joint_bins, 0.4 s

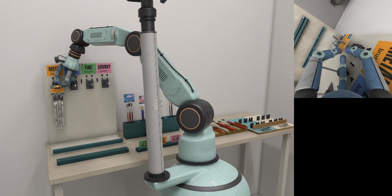R joints -32 32 53 12 68 28, 551 403 1235, 18 40 -90, 98 -3 18, 15, tips 0 -16 146, 13 8 146, -13 8 146. Torso joints 302. Base. Camera -741 577 1410, 87 -44 -20, -46 -89 -1

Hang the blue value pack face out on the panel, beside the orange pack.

125 94 170 128 123 131 56 128 125 128 130 130 128 126 130 128 128 128 128 128
